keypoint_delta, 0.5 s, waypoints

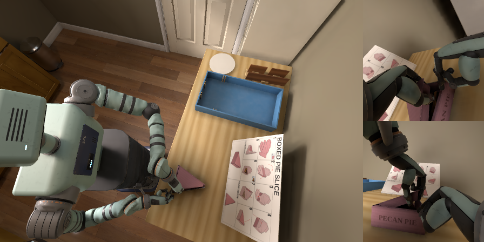R -108 913 -36, 58 61 54, 81 -39 -43, 0, tips 18 37 68, 14 41 105, 5 37 62. L -76 896 -21, 6 100 -4, -70 7 71, 12, tips 14 -22 105, 13 -56 105, 6 -37 60. Base. Camera 971, -6 94 34, 100 6 0

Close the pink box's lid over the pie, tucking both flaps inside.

R501503500500502500500502500t501501501i499503501 L496506492511499510504501516t499498499i500501500m500500501 B500500500
